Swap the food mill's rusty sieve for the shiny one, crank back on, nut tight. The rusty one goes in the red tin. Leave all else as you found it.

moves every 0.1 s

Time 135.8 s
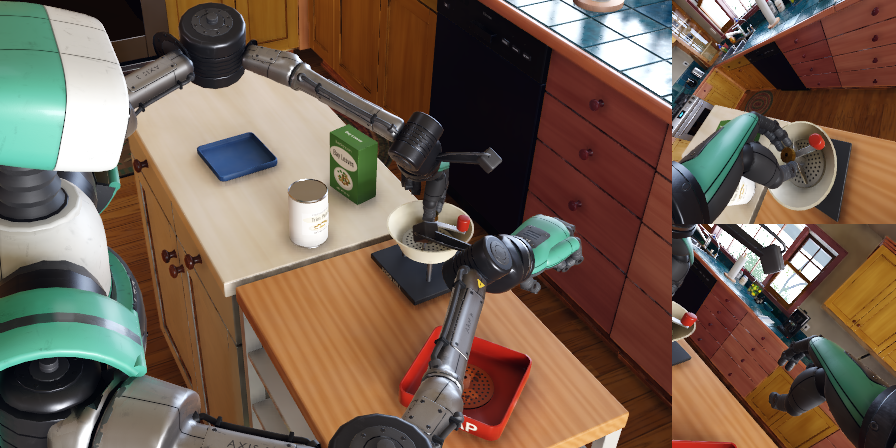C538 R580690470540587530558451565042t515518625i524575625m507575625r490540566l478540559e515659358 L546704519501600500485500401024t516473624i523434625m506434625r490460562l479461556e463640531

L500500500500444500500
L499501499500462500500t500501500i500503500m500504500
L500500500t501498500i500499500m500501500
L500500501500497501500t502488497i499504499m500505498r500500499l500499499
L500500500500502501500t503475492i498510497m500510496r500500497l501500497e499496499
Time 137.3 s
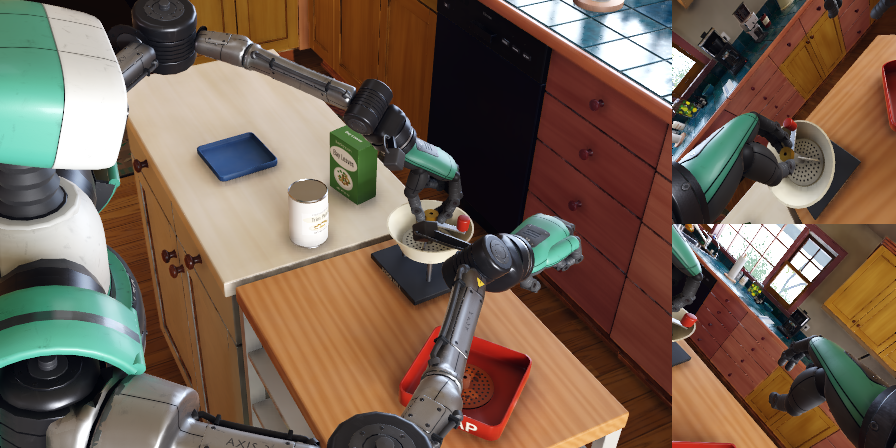C538 R579690470540586530558451565042t515518625i524575625m507575625r490540566l478540559e515659358 L546704518500600500400500492015t515469624i524438625m505439625r490459557l478460552e444641545

L500501499500542500500r499499499l500499499
L500501500500541500500t500485496i499507498m501507497r499499499l500499499
L500501500500541500500t501483495m500508497
L501501500500543500500t502482494i498508498m500509497r500499499e515525494
L501501500500548501500m500508497
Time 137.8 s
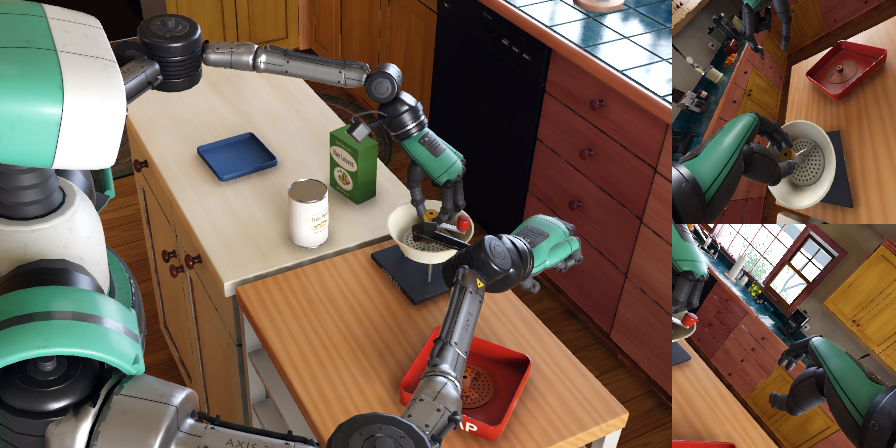C538 R579690470540586530558450565042t515518625i524575625m507575625r490540566l478540559e515659358 L546704518500600501422500563015t515469624i524438625m506440625r490458556l478458551e445649545

L501502500499552502500t501483495i499507498
L501501499500554502500t500485496m500506498
L501501499500551501500t499486496i499507498
L500501499500534501500t499487496i498506498m500505498
L500501499500514501500t499488497i499505499m500504499
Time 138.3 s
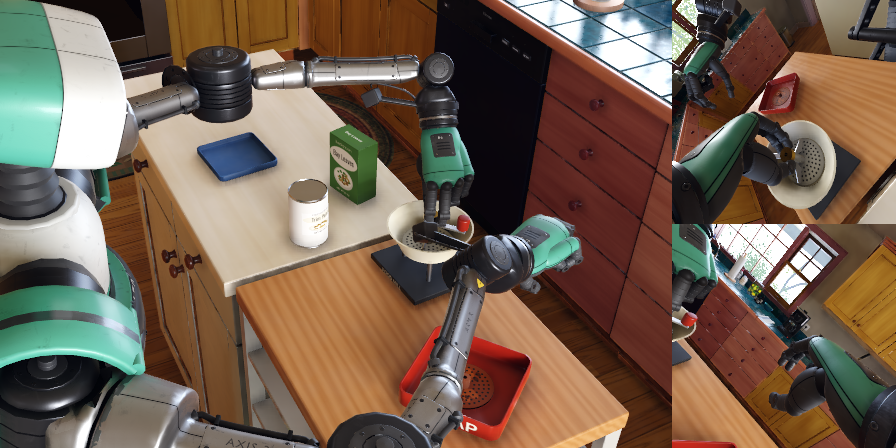C538 R579691470540587530558451565042t515518625i524575625m507575625r490540566l478540559e515659358 L546704518501600500488500599015t515470624i524439625m506440625r490457556l478458551e465655531

Lt499489497i499504499m500503499
Lt499490497
Lt499491497i499503499m500502499
Lt499491498
Lt499490497
Lt500486496i499505498m500504498
Lt500488497i499504499m500504499
Lt500496499i500502500m500501500
L500500500500499500500t500501500i500499500m500499500
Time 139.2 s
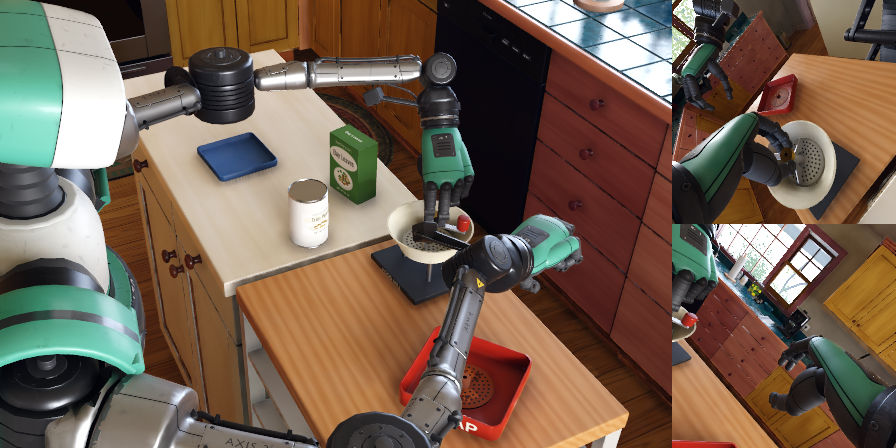C538 R579690470540587530558451565042t515518625i524575625m507575625r490540566l478540559e515659358 L546704518500600500489500599017t515471624i524438625m506440625r490457556l478458551e466655530

Lt500502500i500499500
L500501500500497500500t500502500i500498500m500498500
L500500500500480500500t500502500i500497500m500497500
L500500500500459500500t500504500i500495500m500494500r500500501l500500501e460497535
L498499501500449499500m500494500r500500503l500501504
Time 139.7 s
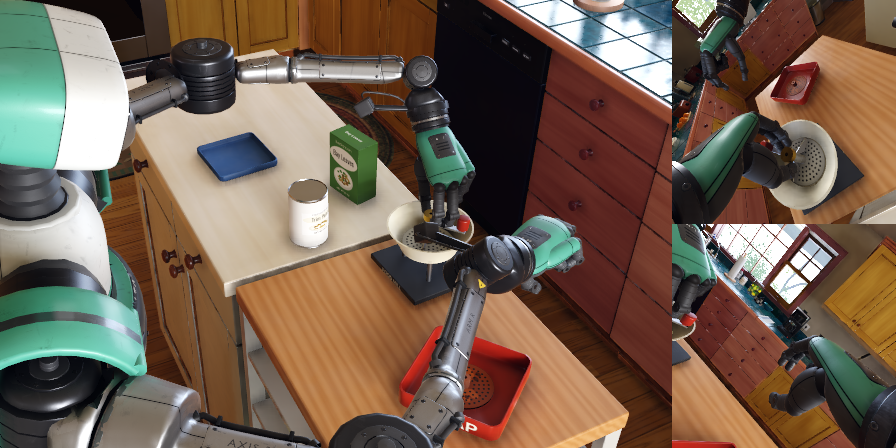C538 R580691470540587530558451565042t515518625i524575625m507575625r490540566l478540559e515659358 L546704518500600501453499588026t515475624i524434625m506435625r490457556l478458551e458655537

L497498500499447498500t500502500r500501504l500501503
L499497499499450498500r500502507l501502505e466486519
L500499498499454498500t500499500m500499501r500501504l501500503
L500498498499457499500r500499503l500500503
L499500499499457499500i500499500r500500502l500500502
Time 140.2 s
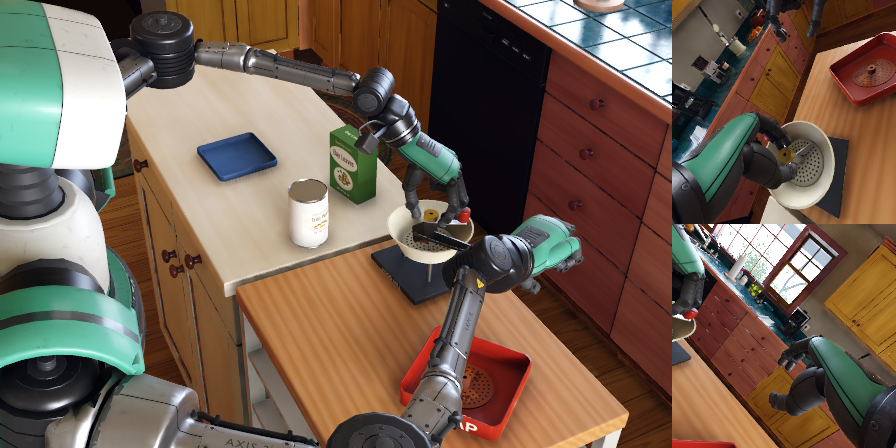C538 R579691470540587530558451565042t515518625i524575625m507575625r490540566l478540559e515659358 L546704518500600500403500523029t515475624i524432625m506431626r490458563l478460557e442648546

L500499500500456499500r500500502
L500499500500454500500
L501499499500449500500r500501501l501500501
L501500500500444499500r500501501
L501500500500442499500e537495478
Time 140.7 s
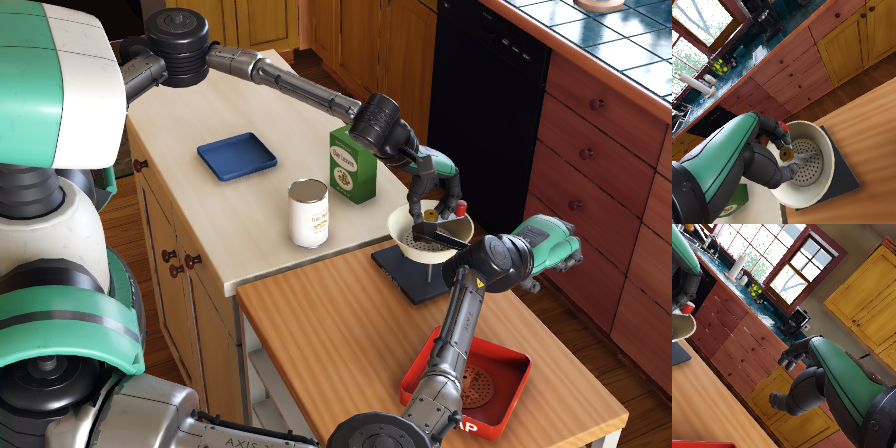C538 R579690470540587530558451565042t515518625i524575625m507575625r490540566l478540559e515659358 L546704518501600500422500438029t515475624i524431625m506431626r490460565l479460559e448646543

L501500501500441500500r500500501l500501501
L500499501500441500500
L500499501500442500500t500495500i500503501m500505500e542504463
L499500501500442501500i500504501m500506500
L499500500500450501500t500495500i500505500m500506500
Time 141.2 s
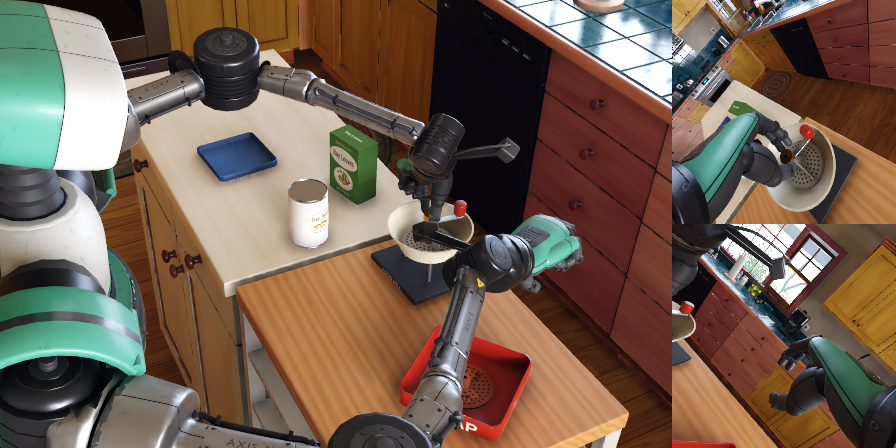C538 R579690470540586530558451565042t515518625i524575625m507575625r490540566l478540559e515659358 L546704519501600500513500401022t514472625i524434626m506436626r490460566l478461560e468647527

L498501499500471501500t500497499i500502499m500501499
Lt502488497i499505498m500504498r500500498l500499498
L499500500t503479493i499509497m500509496r500500497l501500497
L499500501500508501500l501499497
L500501501500530501500t502480493i499508497m499508496r500500497l501499497e483492521
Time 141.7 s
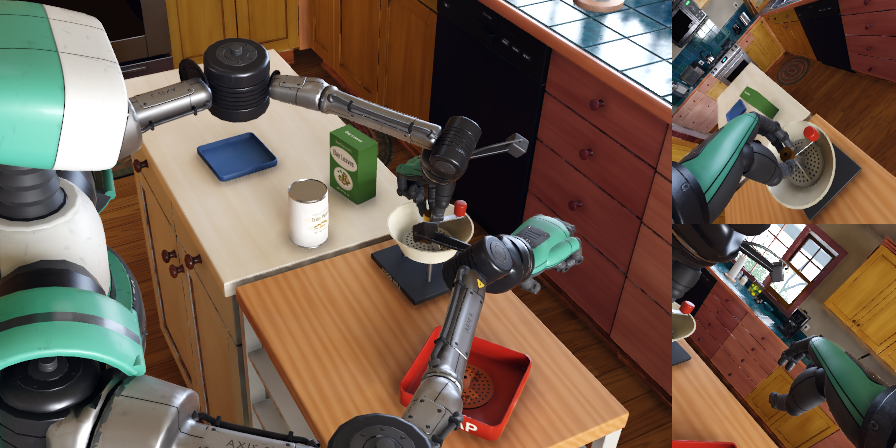C538 R579691469540587530558451565042t515518625i524575625m507575625r490540566l478540559e515659358 L546704518500600500520500402015t515469624i524438624m506439625r490460563l479460557e472649522

L500501500500549501500t502478492i498509497m499509496r500500497
L499501500500557501500t503476491i498510497l500500498
L499501500500558501500t503474489i498511496m500511495r500500497l500500498e461495535
L499501500500559501500t502473489l500500498
L499501499500559501500t502475490r500499497l500499498
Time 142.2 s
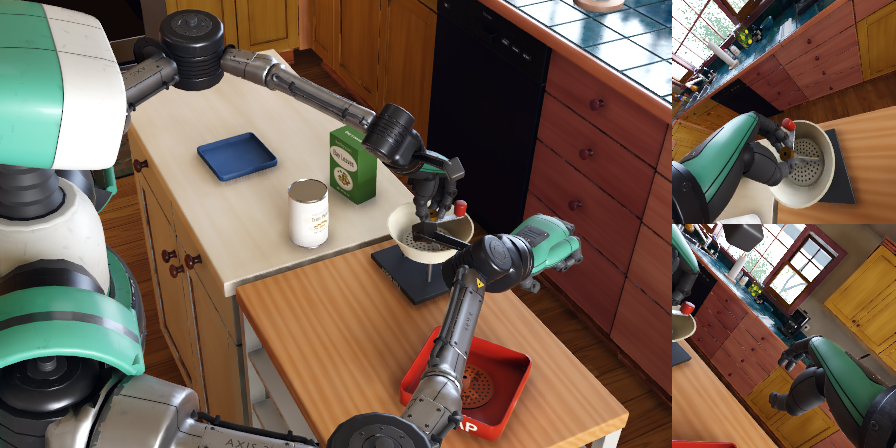C538 R579690470540586530558450565042t515518625i524575625m507575625r490540566l478540559e515659358 L546705518500600501428500431014t516467623i523438624m506439624r490460559l479460553e455645539

L500501499500559500500t501477490m500510495l500499498e464504522
L500501499499556500500t501478492i499510497m500510496r500499498
L500500499499551500500t501479492i499509497m500509496l500499498
L500500500500547500500t501480492r499499499
L501501500500544500500t501481493m500509496
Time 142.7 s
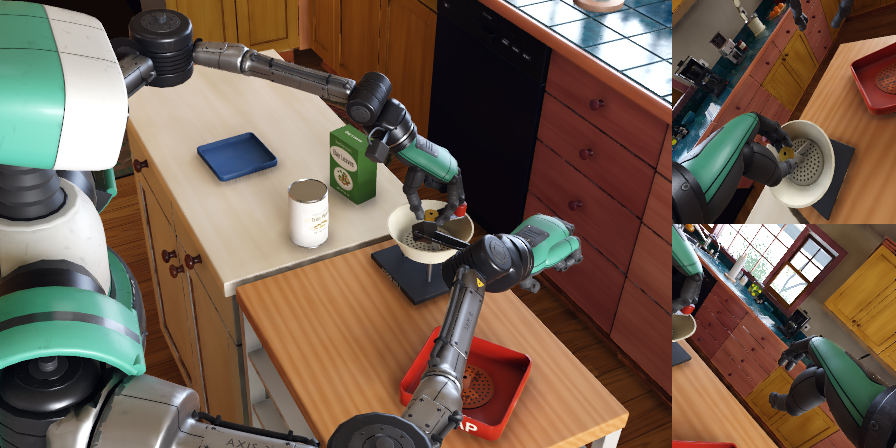C538 R579690470540587530558451565042t515518625i524575625m507575625r490540566l478540559e515659358 L546704519500600501401500517014t515468623i524438624m506438624r490458557l478458551e442648547

L501501500500543500500i498508497r500499499
L501500499500544500500
L501501499500548501500t502479492i498508497r500499499
L501501500500552501500t502477491i499509497m500509496
L501500499500554501500
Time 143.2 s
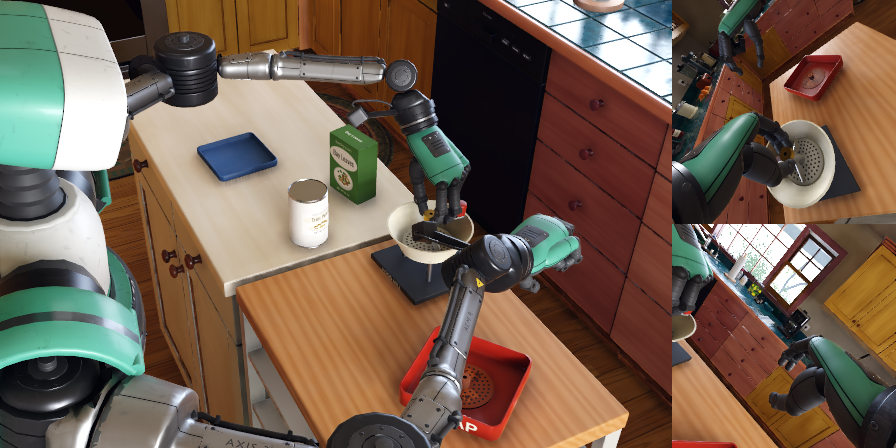C538 R579690470540587530558451565042t515518625i524575625m507575625r490540566l478540559e515659358 L546704519501600500448500585014t515468623i524438624m506439624r490457556l478458550e451654542

L502500499501553501500m500509496
L501500498501538501500t500490497i499504499m500504499
Lt499500500i499500500m500499500
L500499499t499501500i499499500
Lt499501500i500498500m500497500
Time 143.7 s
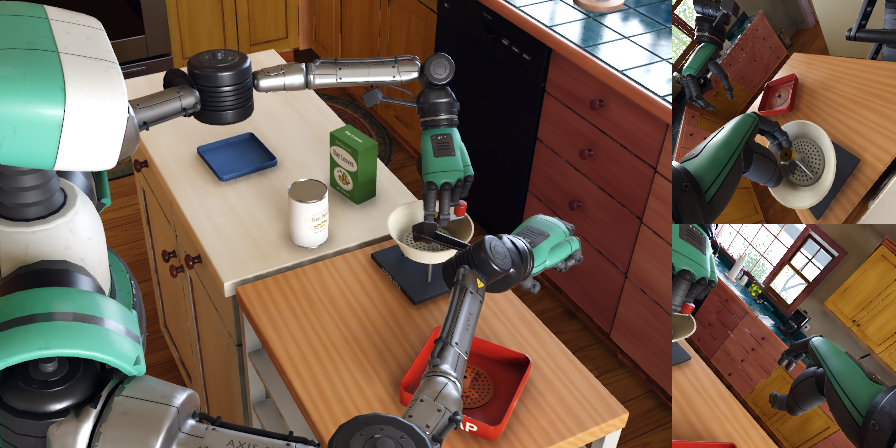C538 R579690470540587530558451565042t515518625i524575625m507575625r490540566l478540559e515659358 L546704518501600500488500599018t516471624i523437624m506438624r490457556l478458550e465656530

L500500500500484500500t499501499i500497500m500497500
L500500500500463500500t499502499i500497500m500496500e465500531
L499500500500450500500i500498500m500498500
L498499499500447499500i500501500e457491529
L498499499499449498500
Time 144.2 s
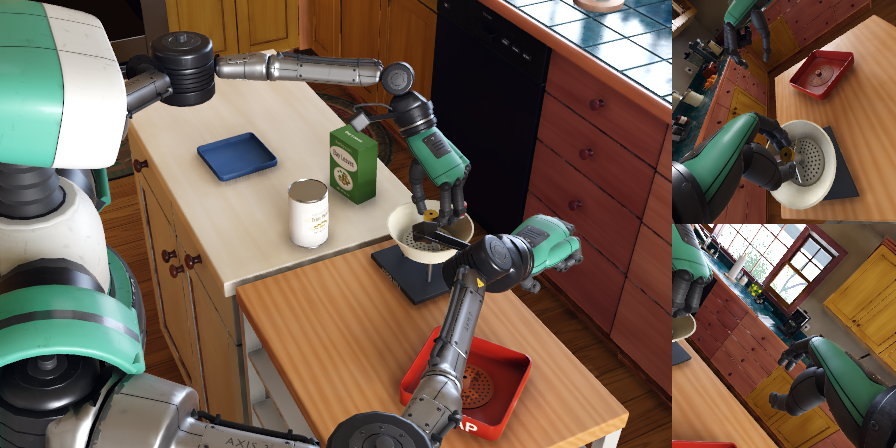C538 R579691470540587530558451565042t515518625i524575625m507575625r490540566l478540559e515659358 L546704518499600501426499567024t515473623i524435624m506435624r490457556l478458550e450655542

L499498499499453498500t500501500i500500501m500499500r500501502l500501501
L499499499499455499500t500501501i500498501m500498501r500503503l501502505
L500499499500456499500t500502501i500497500m500497501r500502506l500501504
L500499499500456499500i500497500r500501504l501502504
L500499499500454499500l500501504
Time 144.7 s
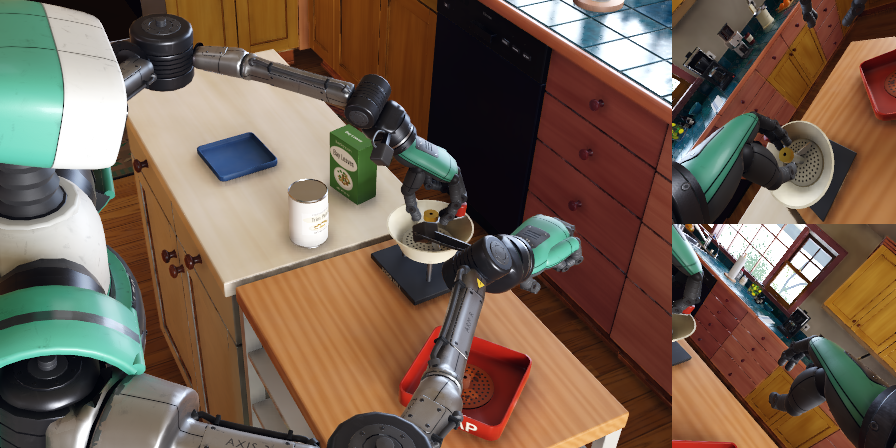C538 R579691470540587530558451565042t515518625i524575625m507575625r490540566l478540559e515659358 L546704518500600500400500493028t515475624i524432625m506432625r490460561l478461555e442650547

L500499500499449499500r500500502l501501504e519495491
L501499501500444500500r500500502l500500503
L501499501500442500500r500500502
L501500500500442500500r500500502l500500501e541498473
L500500501500442500500r500500502
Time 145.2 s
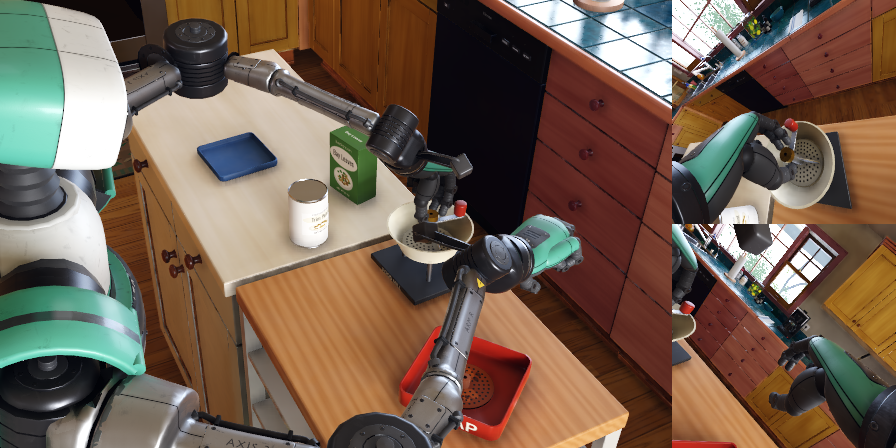C538 R579691470540587530558451565042t515518625i524575625m507575625r490540566l478540559e515659358 L546704518501600499452500412029t515475624i524432625m506432625r490460564l478461559e456648539

L500500501501442500500t500497500i500503500m500503500r500500502
L500500501500441501500i500504500m500504500e539506460
L499500500500448501500t500497500m500504500
L499500499500469501500t500497500i500504500m500504500
Li500504500m500503500
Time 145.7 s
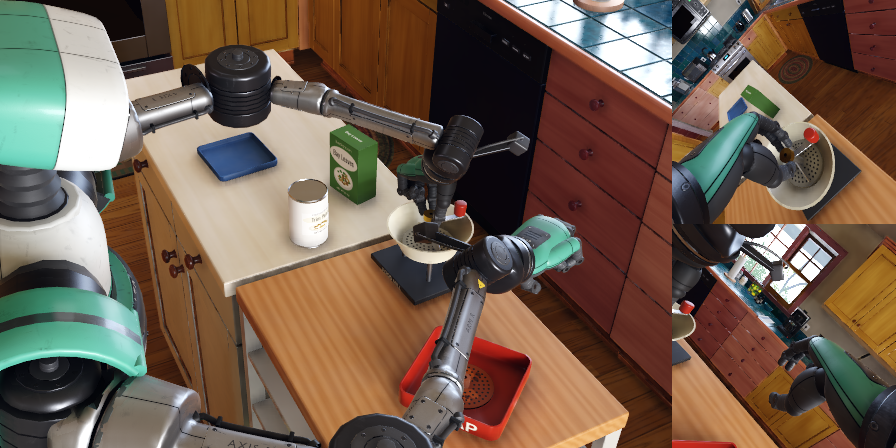C538 R580691470540587530558451565042t515518625i524575625m507575625r490540566l478540559e515659358 L546704519501600500529500404020t515472624i524437625m506437625r490460566l478461559e472651522

Lt500500501
Lt501493499m500503499
L499500500t502484495i499505498m500506497r500500497l501500497
Lt502481494i499506498m500507497
L499500500500506500500t502482494i499507497m500507497r500500497
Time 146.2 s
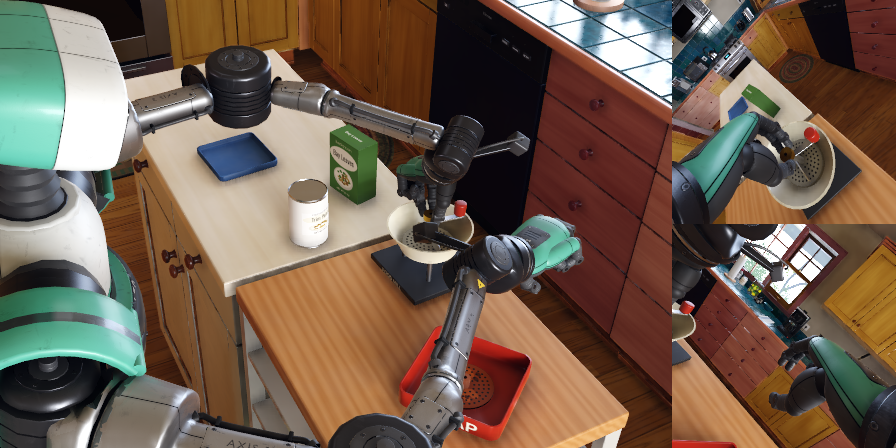C538 R580691469540587530558451565042t515518625i524575625m507575625r490540566l478540559e515659358 L546704518500600500528500404016t515469624i524438625m506439624r490460563l479461557e473651522

L500500501500527500500t502482494i498508497m500508497r500500497l501499497
L500501500500547501500e473491532
L499501500500556501500t501479493i498511497m500511496r500500497
L499501500500558501500t502475490i499513496m500512495r500500497l500500498
L499501499500559500500t501473490l500500498e458498533
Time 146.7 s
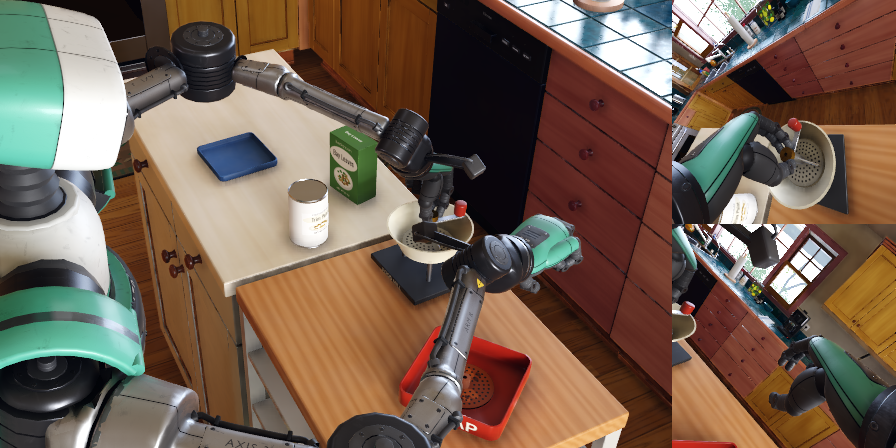C538 R579691470540587530558451565042t515518625i524575625m507575625r490540566l478540559e515659358 L546705519500600500445500416014t516468624i524439625m506440624r490460559l479460553e459648536

L499501499500559500500t501475490r500499497l500500498
L499501498500558500500t501477492i497510497m499510496l500499498
L500501499500556501500t500481493i497508497m499509496
L500501499500551500500t500484495i498507498m499508497r499499499
L500501499499547500500t499487496i499507498m500506498l500499499e489503505
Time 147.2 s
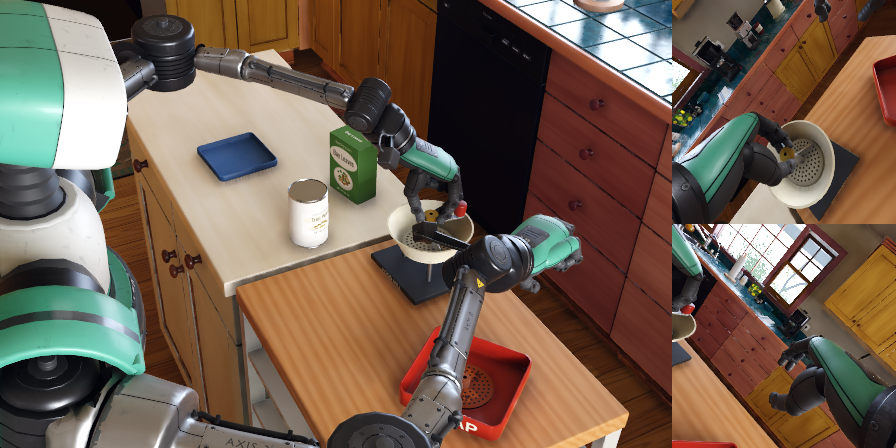C538 R579691470540587530558451565042t515518625i524575625m507575625r490540566l478540559e515659358 L546704519500600501400500499015t516468624i524438625m505439625r490459556l479459551e442650546

L500501500499545500500t499488496i499506498r499498499
L501501500500544501500t499489497m501505498l500499500
L501502500500545501500t500490497i499505498
L501501500500548501500t500487496i499506498m500506497e525518487
L501501500500552501500t500485495i499507498m500507497
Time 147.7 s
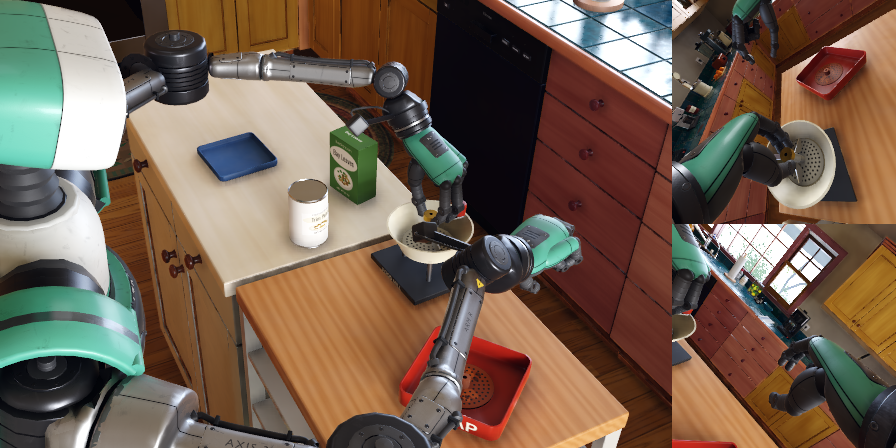C538 R579691470540587530558451565042t515518625i524575625m507575625r490540566l478540559e515659358 L546704518500600501432499574016t515469624i524439625m506439624r490457556l478458551e447655544

L501501500500554501500t500483494
L501501500500553501500t500481493i498509497m500508497
L501500499500538501500
L501500499500518501500
L500500499t500480493i498510497m499508497
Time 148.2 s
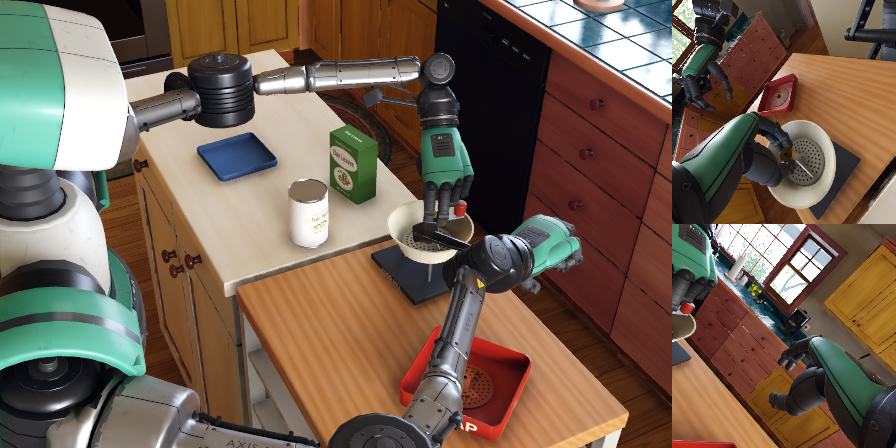C538 R579691470540587530558451565042t515518625i524575625m507575625r490540566l478540559e515659358 L546704518501600500490500599015t516469624i524439625m506440624r490457556l478458551e465657530

hold
hold
hold
L501500499500499501500t500487496i499506498m500505498
Lt500497500i500501500m500501500
Lt500501500i500499500m500499500
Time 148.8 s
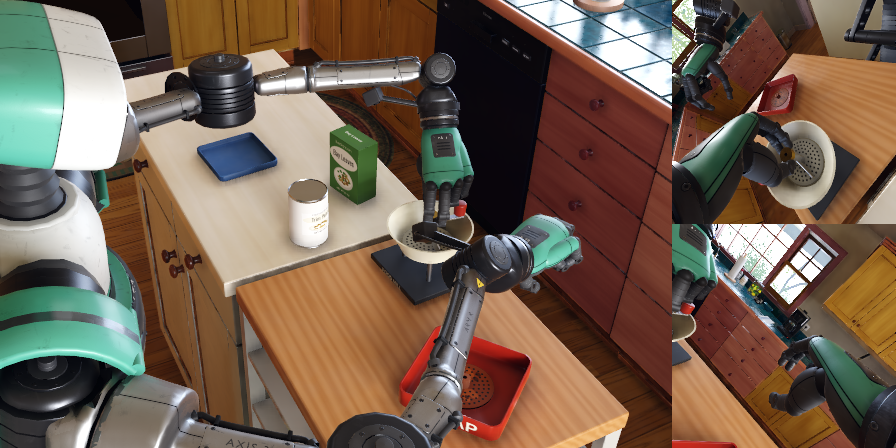C538 R579690470540587530558451565042t515518625i524575625m507575625r490540566l478540559e515659358 L546704518500600500489500599016t516470624i524439625m506440624r490457556l478458551e466657530

L501500499501496500500t500501500i500498500m500498500
L501501500501477500500t500501499i500498500m500497500e476500522
L500500500500458499500t499501499i500497500m500497500
L498499500499448498500t499502499i500496500m500496500
L497499500499445498500t500503500e455492529
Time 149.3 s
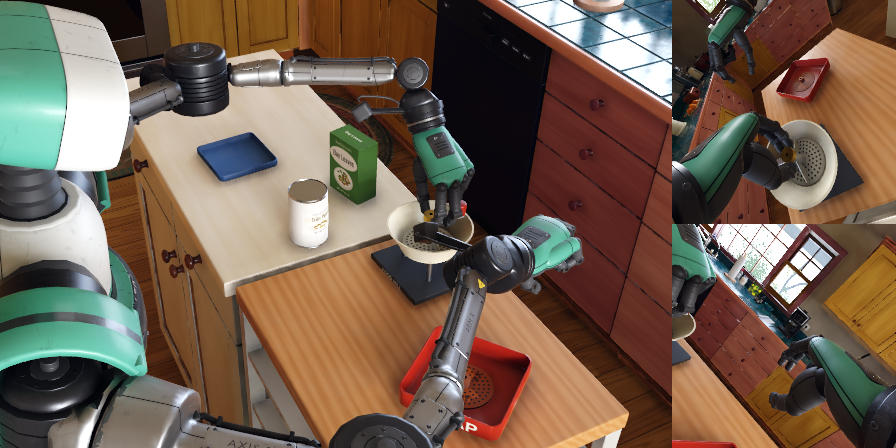C538 R580691470540587530558451565042t515518625i524575625m507575625r490540566l478540559e515659358 L546704518500600501443499582023t515473623i524435625m506436624r490457556l478458551e452657541

L498499499499448498500t500502500m500497500r500500501l500500501
L500498498499452498500i500498500r500502504l501502503
L500499498499454499500t500500501m500498501r500501503l501503504
L500499499499454499500r500502506l500501503
L500499500499454499500m501499501l500501502
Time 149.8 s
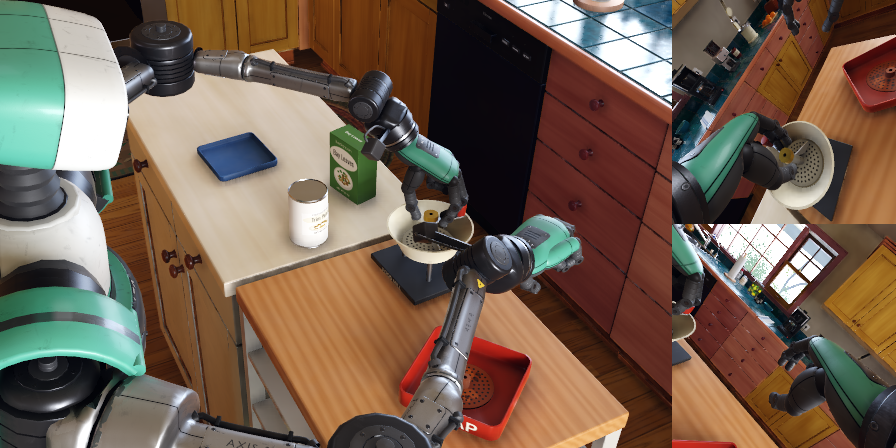C538 R579691470540587530558451565042t515518625i524575625m507575625r490540566l478540559e515659358 L546704518500600500400500508028t515475624i524432625m506432625r490459560l478460555e441652547

L500499500500450499500r500500504l500500502
L500499500500445500500r500500502
L501499501500442500500m500499500r500500502l501500502e535497481
L501500501500442500500r500500502
L501500501501442500500l501500502
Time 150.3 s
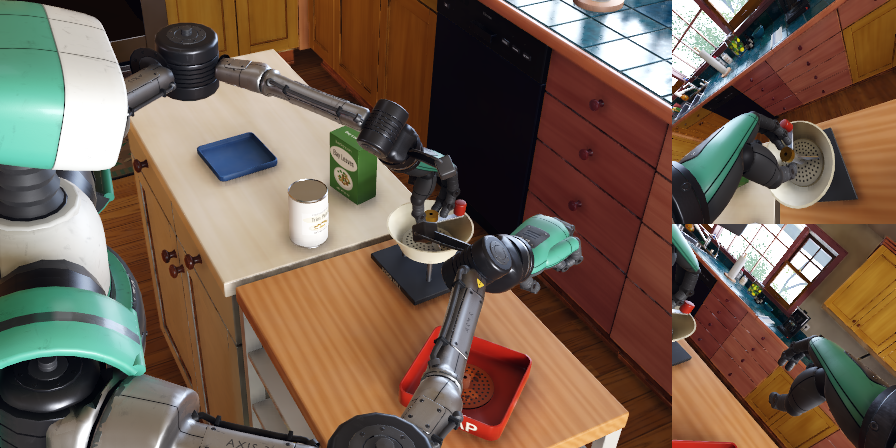C538 R579691470540587530558451565042t515518625i524575625m507575625r490540566l478540559e515659358 L546704519501600499436500423029t515475625i524432625m506431626r490460565l478461557e454651540

L500500501500442500500t500498500m500502500r500500501l500500502e543502465
L500500501500441500500t500494500i500504501m500506500
L499500501500443501500e537503459
L498501499500460501500t500495500i500505500m500505500
L499500499500482501500t501497499i499502499m500501499
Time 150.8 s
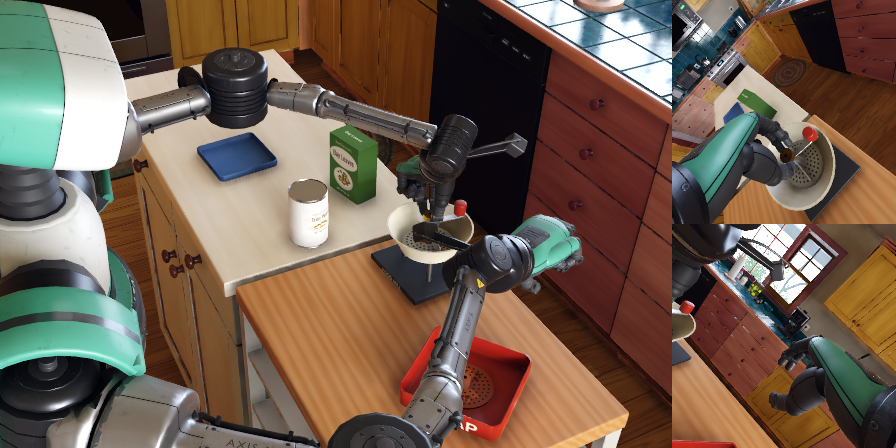C538 R580691470540587530558451565042t515518625i524575625m507575625r490540566l478540559e515659358 L546704519501600500525500403020t514471625i524436626m506437626r490460566l478461559e472653523

L499500500500496501500t502489496i499505498m500505497r500500498l501500499
L499500500500501501500t502482494i499507498m499508496r500500497l501500497
L500500501500519500500t502482494i499508497m499509496e490490514
L500501501500541500500t502477492i498510497m499510496r500500497l501500497
L499501500500554501500t503474490i498510496m500512495r500500497
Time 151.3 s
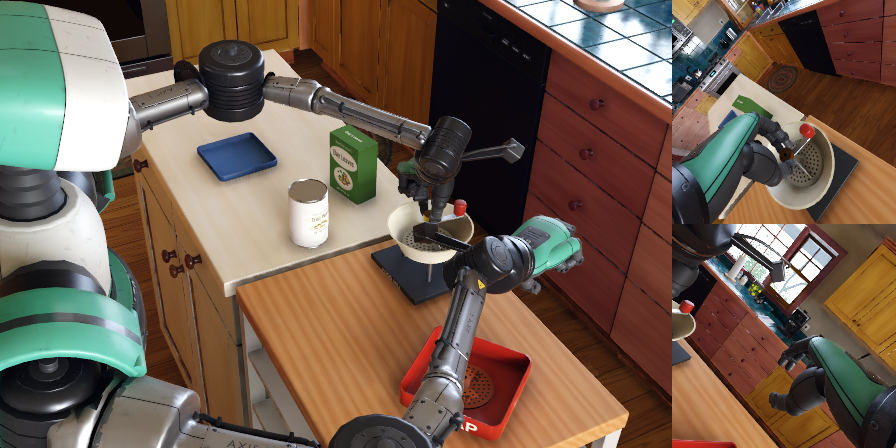C538 R580691469540587530558451565042t515518625i524575625m507575625r490540566l478540559e515659358 L546705518501600500502500400015t514468624i523439624m505438624r490460563l479461556e468650527

L499501500500558501500t504472488i498511496m500513494l501499498
L499501500500559501500t503473489r500500497l500500498
L499500499500559501500t503475490i499510496m500512495l500500498
L499501499500558501500t502477491i499510497m500511496r500499497l500500498e462501524
L500501499500558500500t501479492i498509497m500510496l500499498
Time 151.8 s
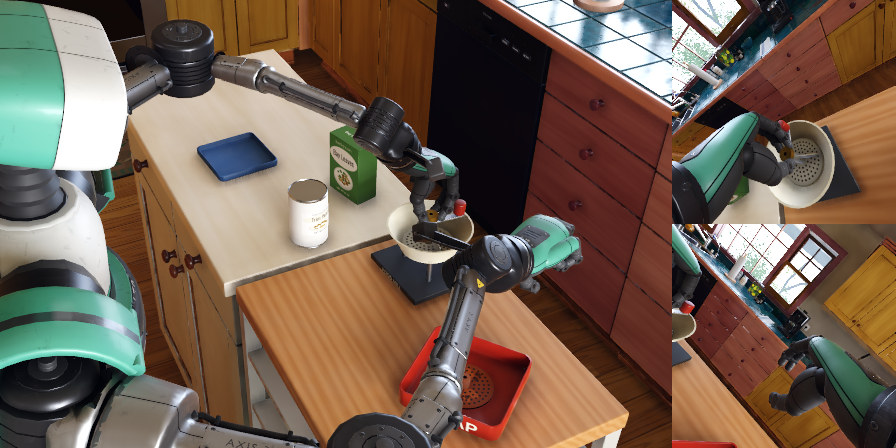C538 R579691470540587530558451565042t515518625i524575625m507575625r490540566l478540559e515659358 L546705518499600501415500447014t515467623i524439624m506438625r490460559l479460553e448650543

L500500499500554500500t501481493i498508497m500509496r500499498
L500500500499549500500t501483494i498507498r500499498l500499499
L501501500499545500500t501484495i499507498m500508497l500499499
L501501500500544500500r500499499
L501501500500544500500t501483494r499498499
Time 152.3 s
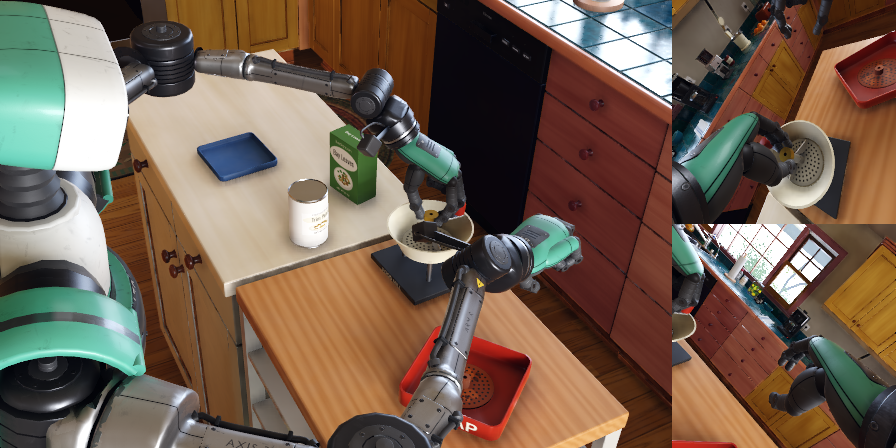C538 R579690470540586530558450565042t515518625i524575625m507575625r490540566l478540559e515659358 L546704518500600501405500532015t514468624i524439624m506438624r490458556l478458551e442653546

L501501500500546501500i499506498e519508490
L501501500500549501500
L501501499500552501500t501481494i499507498m500508497
L501501499500553501500t501480493
L501500499500547501500t500480493
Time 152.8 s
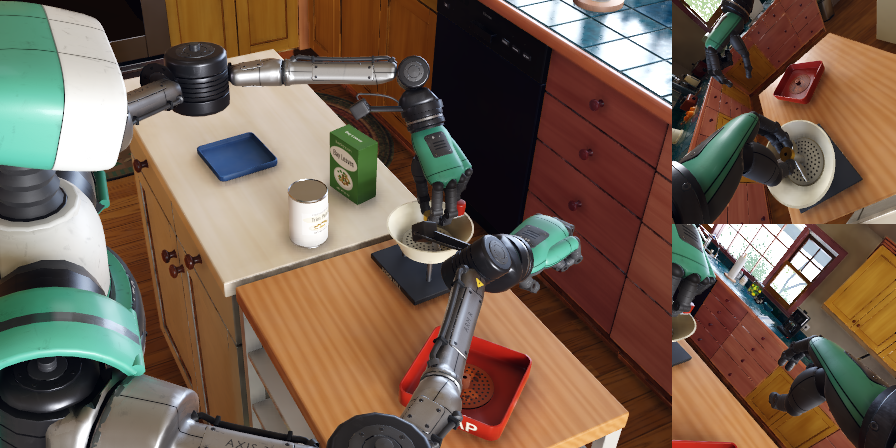C538 R579690470540587530558451565042t515518625i524575625m507575625r490540566l478540559e515659358 L546704518501600500465500594015t515468624i524439625m506438624r489457556l478458551e458657537

L501500499500528501500t500481493
L501500498501511501500
Lt499482494
hold
hold
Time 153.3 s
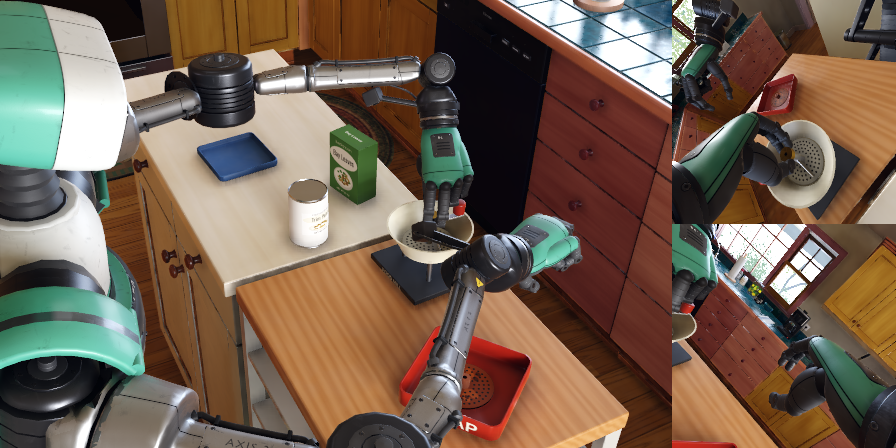C538 R579690470540587530558451565042t515518625i524575625m507575625r490540566l478540559e515659358 L546704518501600500490500599015t515468624i524439625m506439624r489457556l478458551e466657530

L501500499500499501500t499485495i498506498m500506498
Lt499493498i499503499m500503499
Lt500500499i500499500m500499500
L501500499501496500500t500501500
L500500499501477500500t500501500i500498500m500498500e475498523
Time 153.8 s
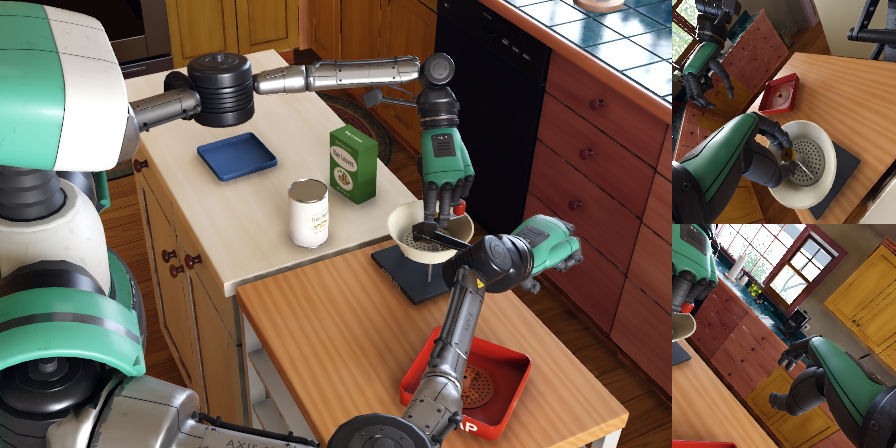C538 R579691470540587530558451565042t515518625i524575625m507575625r490540566l478540559e515659358 L546704518501600500484500599019t516471624i524438625m506438625r489457556l478458551e465657530

L500500500501458500500t499501500i500497500m500497500
L498500500500448499500t499502500i500496500m500496500
L498500499499446498500t500503500i500497500e457492528
L498498498499448498500m500498500
L499498498499453499500i500499500m500498500r500501502l500501501
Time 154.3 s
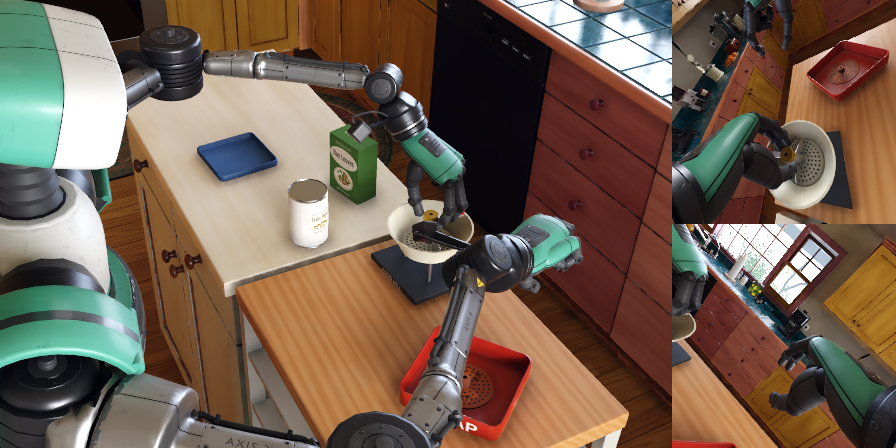C538 R579690470540587530558451565042t515518625i524575625m507575625r490540566l478540559e515659358 L546704518500600501412500548026t515474624i524433625m507433625r489457556l478458551e445653545

L500499499499456499500r500502506l501502505
L500499499499456499500i500498500r500501504l500501504
L500499499500456499500i500499501m500499501r501503504l501502504e502503499
L500499500500452499500i500499501r501502504l501502503
L501499500500447499500l501501503
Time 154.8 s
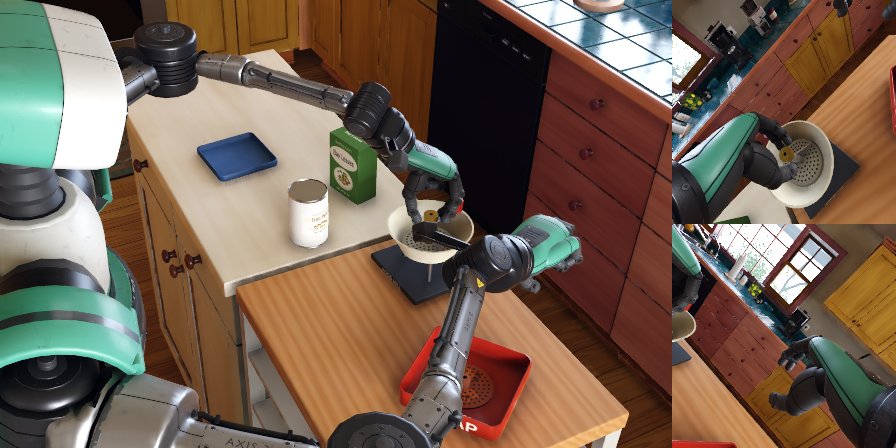C538 R579690470540587530558451565042t515518625i524575625m507575625r490540566l478540559e515659358 L546704518500600500405500468028t515475624i524432626m507432625r491461563l479462557e443652546

L501499500500443500500r500500502
L501500501500442500500i500502500m500501500r499499503l500499502
L501500501500442500500t500496501i500506500m500505500
L500500501500442500500e542503467
L499500500500456501500t500495500i499505500m500505500
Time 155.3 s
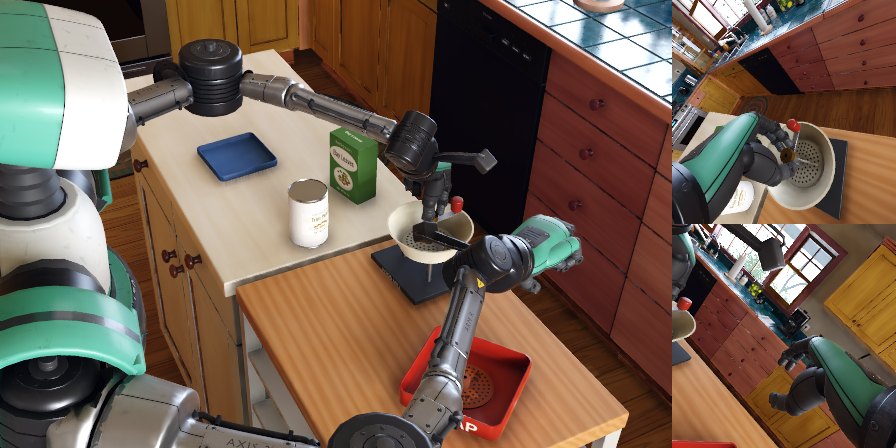C538 R579691470540587530558451565042t515518625i524575625m507575625r490540566l478540559e515659358 L546704519501600500477500403021t515472625i524437626m507436626r490460566l479461559e461654534

L499500499501478501500t500495499i499503499m500502499
L499500500t501487496i499507498m499507497r500500497l500500498
Lt502481494i499510497m499510496l501500497
L499500500500512501500r500500497
L499501500500531501500t501482494r500500497l501499497
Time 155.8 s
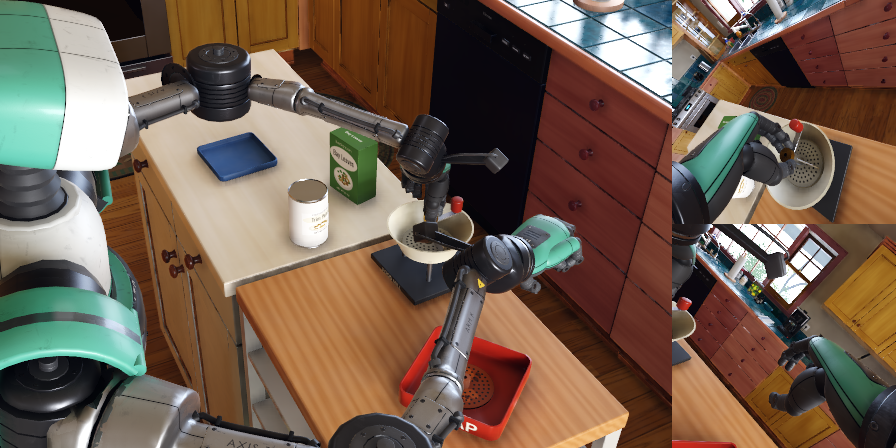C538 R580691470540587530558451565042t515518625i524575625m507575625r490540566l478540559e515659358 L546704518500600501476501403015t515469624i524440625m506438625r490460563l479461557e464654531

L499501499500545501500t501484495r500500497
L498501499500549500500t501485495i499506498m500507497l500500498e465497527
L499501499500549500500t501487496r500499497l500500498
L499501499500549501500t500489497i499505498m500506498l500500498
L499501499500549501500t500490497r500499497l500499498
